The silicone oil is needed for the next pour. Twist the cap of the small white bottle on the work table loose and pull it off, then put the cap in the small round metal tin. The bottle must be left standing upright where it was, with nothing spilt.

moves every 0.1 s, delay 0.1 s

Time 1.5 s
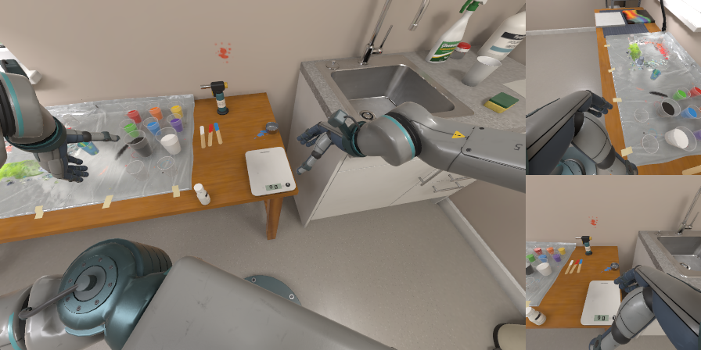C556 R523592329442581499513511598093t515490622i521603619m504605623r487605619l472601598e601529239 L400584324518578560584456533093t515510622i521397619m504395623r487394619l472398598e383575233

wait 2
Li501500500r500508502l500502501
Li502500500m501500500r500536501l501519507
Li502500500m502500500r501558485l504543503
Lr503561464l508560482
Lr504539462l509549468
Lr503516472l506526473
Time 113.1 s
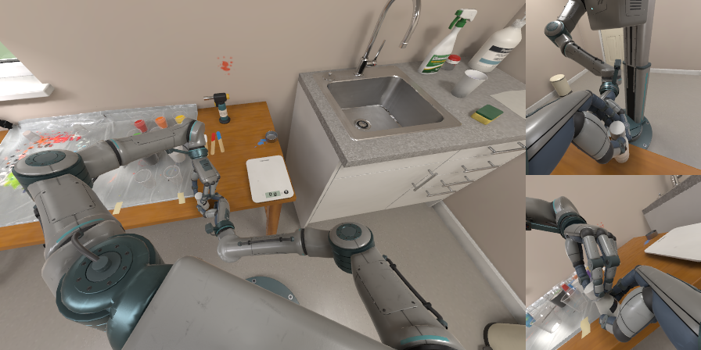C556 R443662330414529542544499590028t516523622i522565623m507566622r492529564l483531557e549614277 L443649331467587462423500564026t515473622i523430623m506434623r491469578l482468570e396580303

Li500503500m500505500
Li500503500m500499500
R501505499 Li500504500
hold
Rt501543479 Li500504500
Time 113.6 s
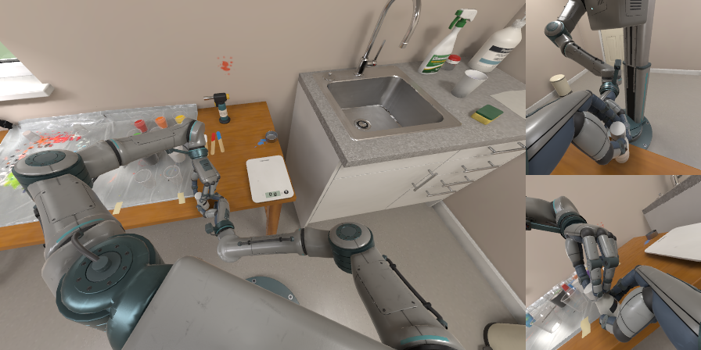C556 R443662330414529542544499590028t516523622i522565623m507566622r492529564l483531557e549614277 L443649331468587462423500564025t515475622i523434623m506435623r491469578l482468570e396580303

Lt500495499i500501500m500503499
Lt501491498i500503499m500505498r500501496l501500498
Ll501501496
Li499504499r500501496l502501496
Lt500492498i499505499m500504499r500501496l502501496
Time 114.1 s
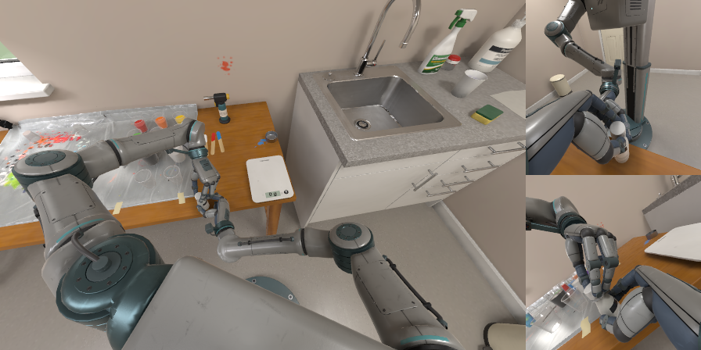C556 R443662330414529542544499590028t515523622i522565623m507566622r492529564l483531557e549614277 L443649331468587462423500564022t515473622i524435623m507436622r492470575l482469567e396580303

Lr500501496l502500496
Lm499505499r500501496l501501496
Lt501494498i500504499m500503499l501500498
L498500500t500498500i500501500m500501500r500500501l500500501
L498501499t500501500i500499500m500499500r500499502l500500503
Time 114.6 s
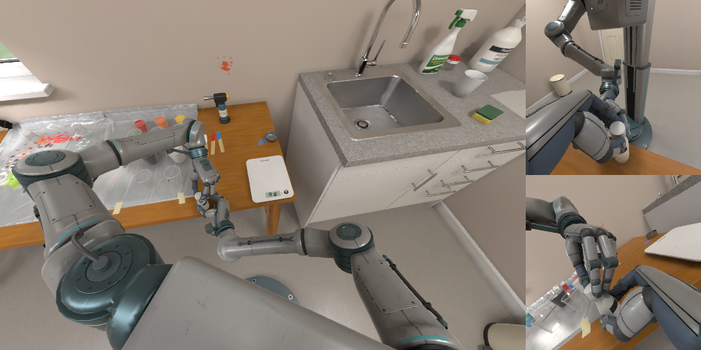C556 R443662330414529542544499590028t515523622i522565623m507566622r492529564l483531557e549614277 L443649331468587462423500564022t515473622i524435623m506437623r492471571l484470562e396580302

L498501499t500503500i500497500m500497500
Lt500503500i500497500m500497500
hold
Rt501542480 Lt500494500i500504500m500505500r499499504l499498507
L500500500t500494500m500505500
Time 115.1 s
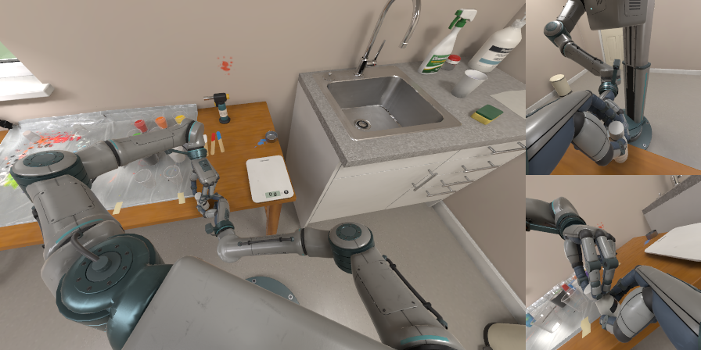C556 R443662330414529542544499590028t515523622i522565623m507566622r492529564l483531557e549614277 L442650330468587462423500564028t515476622i524432623m506433623r492470574l483470564e395579302

Lt500494500i500505500m500501500
Lt500498499i500501500m500502499
Lt501492498i499502499m500504498r500500498l500499500
Lt501488496i499505498m499507497r500501496l501500497
Lt502485495i499507498m499508497l502501496
